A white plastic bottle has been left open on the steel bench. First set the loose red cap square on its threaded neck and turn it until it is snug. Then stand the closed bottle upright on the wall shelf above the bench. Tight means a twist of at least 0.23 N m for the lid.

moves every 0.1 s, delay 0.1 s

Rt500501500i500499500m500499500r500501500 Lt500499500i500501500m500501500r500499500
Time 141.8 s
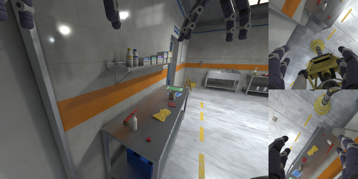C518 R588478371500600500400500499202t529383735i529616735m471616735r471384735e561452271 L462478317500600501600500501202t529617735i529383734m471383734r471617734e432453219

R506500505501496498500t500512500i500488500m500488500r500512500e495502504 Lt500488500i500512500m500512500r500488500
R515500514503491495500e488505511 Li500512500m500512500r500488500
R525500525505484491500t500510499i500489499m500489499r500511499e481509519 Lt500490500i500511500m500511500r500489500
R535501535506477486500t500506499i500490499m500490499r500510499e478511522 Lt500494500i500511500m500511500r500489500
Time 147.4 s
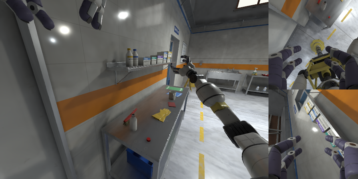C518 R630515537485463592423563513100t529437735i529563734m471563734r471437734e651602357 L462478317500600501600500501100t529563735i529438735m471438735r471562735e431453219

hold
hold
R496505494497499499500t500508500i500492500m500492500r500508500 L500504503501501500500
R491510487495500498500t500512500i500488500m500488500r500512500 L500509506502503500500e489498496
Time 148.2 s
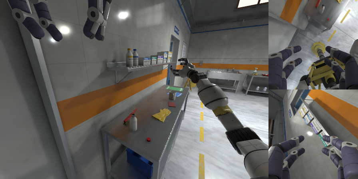C518 R622526524483483597428569500066t529455735i529546734m471546734r471454734e655612351 L461488324500600510600501490100t529563735i529438735m471438735r471562735e420452216

R471534460482500493500t500514496i500481495m500481495r500519495 L498535522513512497500e439505494
R470535460481500493500t500504499i500496499m500496499r500504499 L498538525514513496500e430511500
R469535459481499493500t500513497i500483496m500483496r500518496 L498539525514513495500e425518508
R470534460481498493500t500495502i500507503m500507503r500494503 L499537524514513494500e431522509
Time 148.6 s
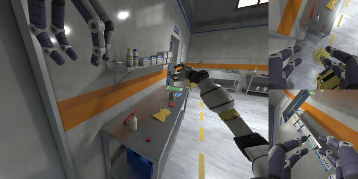C518 R611540509484505599433573485046t529464733i529535732m471535732r471465732e661614347 L461502334505597524597502475100t529563735i529437735m471438735r471563735e401454216

R470535460481497493500t500495502 L500539525513513493500e441521504
R470535460481497493500 L499539525513512493500
R470534461480498494500 L499539526513511493500
R469534461480498494500 L499540526512511493500
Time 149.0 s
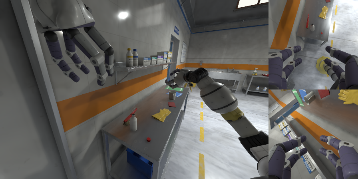C518 R597556491485531594441573466055t529460734i529540734m471540734r471460734e665611345 L462519345517590540591501458100t529563735i529437735m471437735r471563735e378462220

R468534461480497494500 L499541526511511492500e459524508
R468534463481497494500 L500540526511510492500e462525509
R468534461480497494500 L502540525511510492500e463528512
R468533462481498494500 L502540525510509492500e467529514
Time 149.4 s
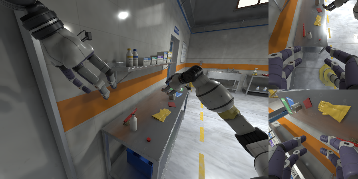C518 R584572473486555582447566447056t529460734i529541734m471541734r471460734e662607348 L463536357532581550583501444100t529563735i529438735m471438735r471563735e362472224

R467533462481498494500 L502541526510507492500e471529517
R466534462481497495500e478489517 L504541526509506492500e475528518
R467533463481497495500e492474512 L505541525509505492500e482525518
R467532462481497495500e500462509 L506541525508503492500e487522519
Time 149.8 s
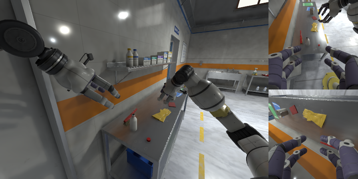C518 R570588455489574566454555430056t529460734i529541734m471541734r471460734e655605354 L466553369546570555576501436100t529563735i529437735m471437735r471563735e351483232

R468532461482497496500e500460508 L507540524508502493500e494516518
R468533461481497497500e499461507 L507542524508501493500
R467534461481496497500e494466508 L508543524508499493500
R467533462481496497500e490470509 L509543524507498494500
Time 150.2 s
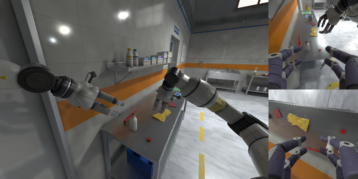C518 R556604438494589546460540418056t529460734i529541734m471541734r471460734e655590357 L470570380554558561575500433100t529563735i529437735m471437735r471563735e349492241

R469532464482496498500e485479510 L509539522507498495500
R469533464482496498500e483485510 L510539521506497495500e566467519
R469536468483496498500e481489510 L509538522506496495500e572470523
R469540471484497499500e478496511 L508538523507495496500e565485529
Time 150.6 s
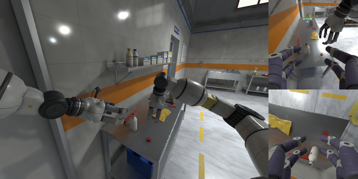C518 R542619421498597523465521409056t529460734i529541734m471541734r471460734e648580362 L475587389558548566576499435100t529563735i529437735m471437735r471563735e364487251

R469546478485497499500e476508511 L507538522507494497500e551500532
R471550487487497499500e474518511 L507536521506494498500e534511532
R477549498491497500500e478520508 L507531517504494498500e522516528
R484541506496498500500 L506525513504495498500e513517523
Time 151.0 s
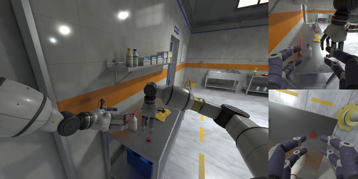C518 R530640412501600503469503405056t529460734i529541734m471541734r471460734e638582366 L479602399556539573580500439100t529563735i529437735m471437735r471563735e381489264

R490530508499499501500 L505518509503497499500e508515518
R493519508 L502512507502498499500e504510512
R497509506 L501506504501498500500e501505506
Le501502502
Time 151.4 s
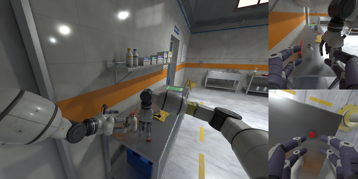C518 R527652415501600499471500404056t529460734i529541734m471541734r471460734e632587368 L480609403554534577582500443100t529563735i529437735m471437735r471563735e384496272

R499499501501500501500
hold
hold
hold
R500508500t500503500i500497500m500497500r500503500
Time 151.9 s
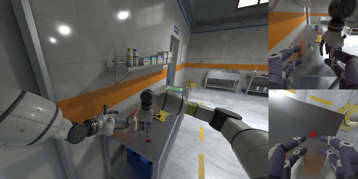C518 R526652415500600500471500404056t529460734i529541734m471541734r471460734e633588368 L480609403553535577582500443100t529563735i529437735m471437735r471563735e384496273

R501518501t500505500i500495500m500495500r500504500
R501527502t500501500i500499500m500499500r500501500
R500528502t500507498i500489497m500489497r500511497
R500523500t500501500i500499500m500499500r500501500
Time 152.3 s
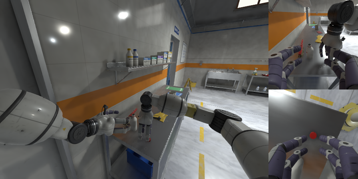C518 R527659416500600500471500404049t529463734i529537734m471537734r471463734e633591367 L480609403553535577582500443100t529563735i529437735m471437735r471563735e384496273

R500514500t500508498i500489497m500489497r500511497
R500507500t500498502i500503502m500503502r500496502
Rt500498501
Rt500495502i500506502
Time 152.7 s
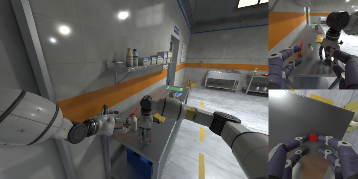C518 R526665416500600500471500404036t529468733i529530733m471530733r471470733e633594367 L480609403553535577582500443100t529563735i529437735m471437735r471563735e384496273

Rt500496501i500505501m500505501
Rt500505500i500496501m500497501r500505500
R501503499t500512500i500490501m500490501r500511500
Rr500512500
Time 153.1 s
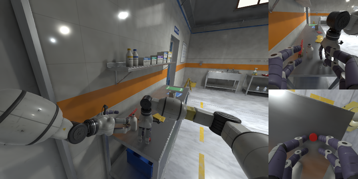C518 R526665416500600500471500404040t529467735i529533734m471532734r471467734e633594367 L480609403553535577582500443100t529563735i529437735m471437735r471563735e384496273

Rt500505499i500492498m500491498r500508498
R501504500t500515493i500476490m500478490r500521491
Rt500525488i500461482m500466483r500533483
R501502500t500528487i500458480m500467483r500533483 L499501500
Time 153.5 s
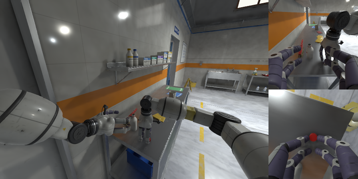C518 R527665416500600500471500404027t529474734i529527734m471513729r471487729e633594367 L480609403553535577582500443100t529563735i529437735m471437735r471563735e384496273

R501494500t500530487i500457480m500475488r500525488 L496504501500499499500
R501484500 L494509501501498499500e494509505
R500470500t500527489i500461483m500480491r500521491 L491516502502497499500e490517509
R499459500t500522492i500468487m500486494r500515494 L489522504503495498500e488525514
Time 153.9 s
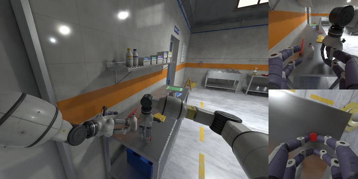C518 R527659416500600501471500404026t529475734i529526733m471509728r471490728e634591367 L478613403551533579584500446100t529563735i529437735m471437735r471563735e382500275

R499449500t500516494i500475491m500493497r500507497 L492531508504493497500e487538522
R499442500t500518493i500473490m500491496r500509496 L498537512505492497500e489549528
R500437501t500521492i500469488m500486494r500514494 L508540517505491498500e495560533
R498436501499498499500t500524490i500465485m500482491r500518491 L517539521506491498500e512557535
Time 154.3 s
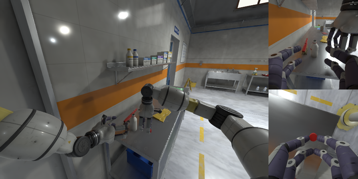C518 R527638415499600501471501404027t529474734i529526734m471510729r471490729e632584368 L476625408544527585589500454100t529563735i529437735m471437735r471563735e378513282

R490439502499491499500t500527488i500461483m500479489r500522489 L524537523505491498500
R481442504499483499500t500530487i500457481m500475487r500525487e469467509 L528535523505492498500
R471450506500475499500e467456507 L526531521505493498500e524553526
R464455507500468499500i500458481m500476487r500524487e466446504 L524529519504493498500e510563521
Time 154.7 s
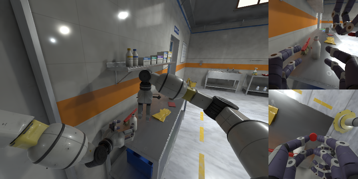C518 R521612417499600500488499401026t529475734i529526734m471510728r471490729e624571371 L485640418535520592593500464100t529563735i529437735m471437735r471563735e387534296

R466464507501469500500t500529487i500459481m500477488r500523488e470448500 L519523516503494499500e503559515
R474472506501475500500e477456497 L517519512503496499500e502550509
R483480505502482501500t500528488i500460482m500478489r500522489e486466496 L514513509503498499500e502538506
R488487503502489501500e495475495 L509508506502499499500e500526503
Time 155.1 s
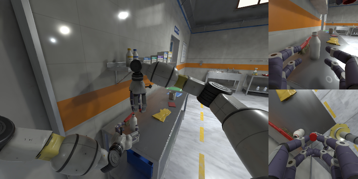C518 R509598420501600499530498405026t529475734i529526734m471510728r471490729e610550372 L493650425527515595596500472100t529563735i529437735m471437735r471563735e391558303

R495494501501495501500e500487497 L504503503e499514500
Re503496498 L501500501500500500500e498505500
R500501500501500501500t500525489i500464484m500482491r500518491 Le497500499
R500501500t500520492i500471489m500489495r500511495
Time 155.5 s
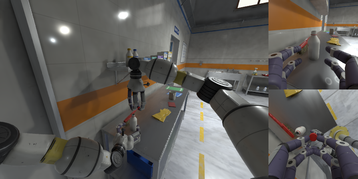C518 R506595420501600500537499407026t529475734i529526734m471510729r471490729e608543371 L495651426526514595596500474100t529563735i529437735m471437735r471563735e391565304

Rt500514495i500479493m500496499r500504499
Rt500512496i500482494m500499500r500501500
Rm500498499r500502499 L501501501t500495500i500505500m500505500r500495500
L502501507
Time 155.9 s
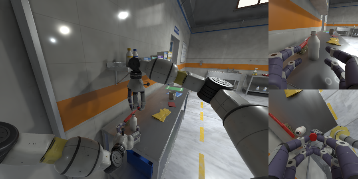C518 R506595420500600500537500407027t529474734i529526734m471511730r471489730e608543371 L495651426526514595596500473098t529562735i529438735m471438735r471562735e391565304

L505502515t500495500i500505500m500505500r500495500
L507503525
L509503532t500492499i500511499m500511499r500489499
L509502531t500496499i500506499m500506499r500494499e513517504
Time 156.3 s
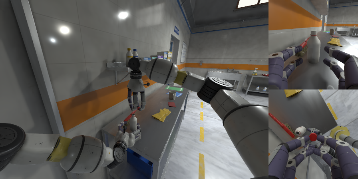C518 R506595420500600500537500407027t529474735i529526734m471511729r471489729e608543371 L497652435526514595596500473089t529557735i529443735m471443735r471557735e394568305

Re501500500 L508502526t500500499i500500501m500500501r500500501e505523502
L505501518i500495501m500495501r500505501
L503501512t500502500
L501500506
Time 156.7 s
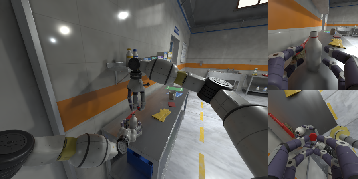C518 R506596420500600500537500407027t529474735i529526734m471511729r471489729e609543371 L501653445526514595596500473085t529555734i529445735m471445735r471555735e399575306

hold
hold
hold
Lt500496501i500505500m500505500r500495500
hold
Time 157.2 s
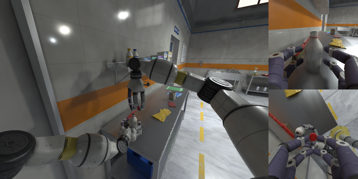C518 R506596420500600500537500407027t529474735i529526734m471511729r471489729e608543371 L501653446526514595596500473086t529556734i529444735m471444735r471556735e400576306

Lt500495501i500506500m500506500r500494500
Lt500495500i500506500m500506500r500494500
Lt500494500i500506500m500506500r500494500
Lt500494499i500506499m500506499r500494499
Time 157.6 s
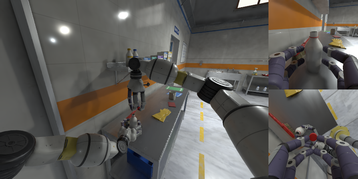C518 R506596420500600500537500407027t529474735i529526734m471511729r471489729e608543371 L501653446526514595596500473074t529550735i529450735m471450735r471550735e400576306

Lt500494500i500506500m500506500r500494500
Lt500494500i500501500m500506500r500499500
Lt500498499i500504499m500504499r500496499
L500500500t500492497i500514496m500513496r500486496
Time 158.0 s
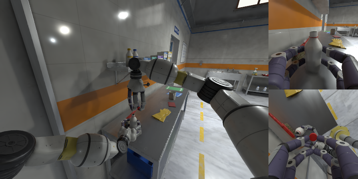C518 R506596420500600500537500407027t529474735i529526734m471511729r471489729e608543371 L501653446526514595596500473064t529544735i529455735m471456735r471546735e400576306

Lt500485495i500523493m500522493r500477493
Lt500483495i500525493m500524493r500474493
L500499499
R500503499500497500500 L500493499r500476494
R500507498500494500500 L501486498m500523494
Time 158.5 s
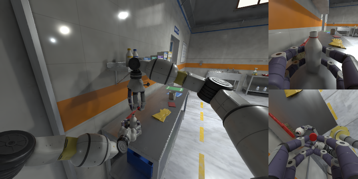C518 R506596420500600500537500407027t529474735i529526734m471511729r471489729e608543371 L501653446526514595596500473060t529542734i529457734m471458734r471543734e400576306

R500511497500491500500t500514494i500480493m500496498r500504498 L505478491
R501514496500488500500t500517493i500477491m500492496r500508496 L511475481
R501517496500485500500t500520492i500473489m500489495r500511495 L516481470
R501519496500484501500t500523490i500467486m500484492r500516492 L520492463
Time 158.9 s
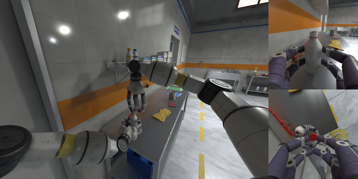C518 R506601419500600500552500415027t529474734i529526734m471511729r471489729e610548372 L503644440527514595596500473060t529542733i529457734m471458734r471543734e398567306

R501519496500485500500t500527489i500462483m500479490r500521490 L521497461
R502516496499487500500t500529487i500459481m500476488r500524488e506506500 L518498468
R501511497499491500500 L513497477
R500507498500494500500m500478488r500523488 L509498484
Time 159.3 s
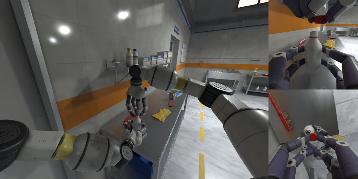C518 R507608417500600500568500427026t529475734i529526734m471510728r471490728e612551372 L510643426526515595596500473060t529542733i529457734m471458734r471543734e399565306

R500504499500497500500t500527488i500460482m500478489r500522489 L504498493
L502499498
Rt500525489i500463484m500482491r500518491
Rt500519492i500471488m500489495r500511495
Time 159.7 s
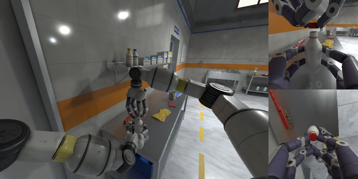C518 R507610417500600500572500431026t529475734i529526734m471510728r471490728e613552372 L513643422526514595596500473060t529542733i529457734m471458734r471543734e400565306

Rt500514495i500479493m500496499r500504499
Rt500512496i500482494m500499500r500501500
R500500500t500513495i500480493m500497499r500503499
R501504501t500514495r500504498
R501509502m500496498
R501510502
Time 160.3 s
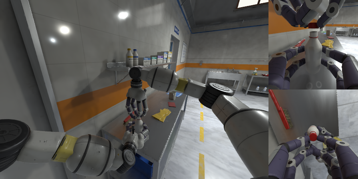C518 R507611417500600500572500431027t529474734i529527735m471511729r471489729e613553372 L513643422526514595596500473060t529542733i529457734m471458734r471543734e400565306

R500507501
R500505499
R500505499
R500506500
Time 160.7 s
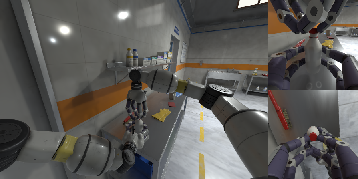C518 R507614417500600500572500431027t529474734i529527735m471511729r471489729e613554372 L513643422526514595596500473060t529542733i529457734m471458734r471543734e400565306

R500505501500501500500
R498503502500510500500
R496501504500521500500
R495501507500530500500t500517493i499475490m500492496r500508496e495497500
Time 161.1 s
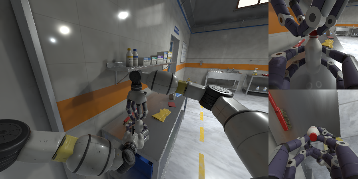C518 R507616418500600500568500426027t529474734i529527735m471511729r471489729e613555372 L513643422526515595596500473060t529542733i529457734m471458734r471543734e400565306

R496502509500536500500t500520492i499471488m500487494r500513494e494495500
R497501510500539500500t500523490i499467485m500484492r500516492e494496500
R498501511500540501500t500526489i499462483m500480490r500520490e494497501
R500501511500541501500t500528488i499459481m500477488r500523488e496499501
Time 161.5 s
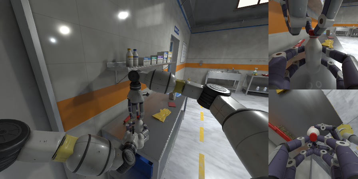C518 R505616422500600500523500403026t529475734i529526734m471510729r471490729e610553373 L513643422527515595596500473060t529542734i529457734m471458734r471543734e400564306

R501501511500540500500t500530487i499457480m500475487r500525487e497498500
R503502511500540500500e500497499
R504501510501540500500e501496499
R507501509501541501500e503499500
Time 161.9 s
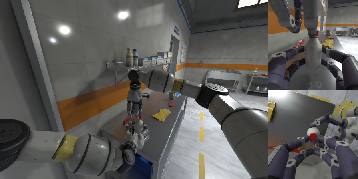C518 R506616426501600500462500407026t529475734i529526734m471510728r471490728e608552373 L513643422526515595596500473060t529542734i529457734m471458734r471543734e400565306

R508501508500541501500e506500499
R509502507500541501500e506499499
R510502506500541500500e508499498
R510501503500541500500e508497498
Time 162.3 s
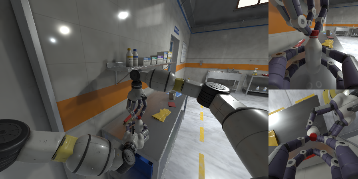C518 R509616430500600500415500447026t529475734i529526734m471510728r471490728e609550372 L513643422527514595596500473059t529542733i529457734m471458734r471543734e399565306

R511501502500540500500
R511501500501540500500
R511501499501541501500
R511501497500540501500e513497497
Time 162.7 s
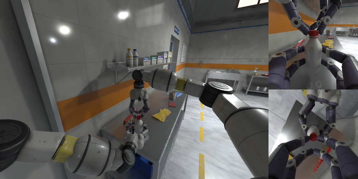C518 R513616431501600500400501507026t529475734i529526734m471510728r471490728e613550371 L513643422527514595596500473059t529542733i529457734m471458734r471543734e399565306

R510501495500540501500t501529487i499457479e513494496
R509501494500540500500
R508502493500540500500
R506502492500540501500e511498497
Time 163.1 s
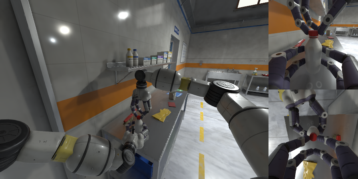C518 R518616430500600500423500563026t530475734i529526734m471510728r471490728e618548370 L512643422527514595596500473059t529542733i529457734m471458734r471543734e399565306

R505501490500539501500e510497497
R504500489500540500500e508496497
R502502489500540500500e507495497
R500502489500540500500e506495497
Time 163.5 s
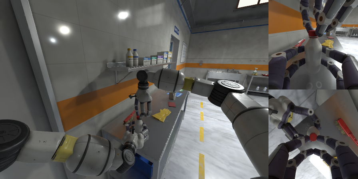C518 R520616426500600500474500596026t530475734i529526734m471510728r471490728e623547369 L512643422527514595596500473059t529542733i529457734m471457734r471543734e399565306

R499501489500540500500e504497498
R497501490500540500500e502496498
R495501490499540500500e500494498
R495502492499537500500e499495499
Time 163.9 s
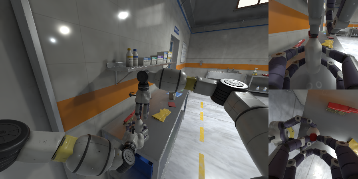C518 R520617421500600501535500594026t530475734i529526734m471510728r471490728e625544367 L512643422527515595596500473060t529542733i529456734m471457734r471543734e399565306

R494501493500532500500e499495499
R495501495500526500500 Lt500486497i500525493m500524493r500478494
R495501496500520500500
R496501497500517500500
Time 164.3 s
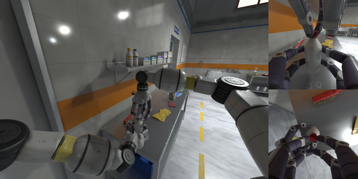C518 R518617418500600500575500566026t529475734i529526734m471510728r471490728e624542367 L513643422527515595596500472060t529541733i529456734m471457734r471542733e399565306

R496501498500515500500
R497501499499509500500
R498501500499503500500i499457480
Ri499457479
